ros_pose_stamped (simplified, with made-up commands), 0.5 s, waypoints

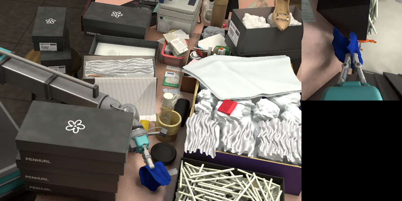R 982 350 828, 94 -20 -28, 28 -4 96, 2. Camera 1658 -247 1913, -57 48 -67, 59 80 7
pose: {position: {x: 0.9820, y: 0.3498, z: 0.8281}, orientation: {x: 0.618, y: 0.509, z: 0.373, w: 0.470}}
gripper: {position: 0.0023}

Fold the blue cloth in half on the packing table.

pose: {position: {x: 0.9585, y: 0.3545, z: 0.7923}, orientation: {x: 0.661, y: 0.543, z: 0.317, w: 0.409}}
gripper: {position: 0.0050}
